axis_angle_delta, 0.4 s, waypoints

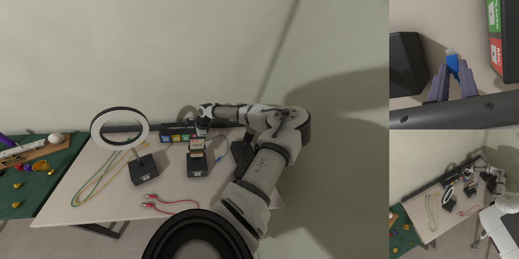R 766 11 88, -4 19 -98, 99 16 -1, 16. Base. Camera 252 3 684, 72 3 -70, 4 -100 0

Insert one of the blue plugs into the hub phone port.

position: 0.7 8.3 1.5; rotation: 0.00 -0.02 -1.00 31.1; gripper: 0.7
base: 0.1 -0.1 0.0
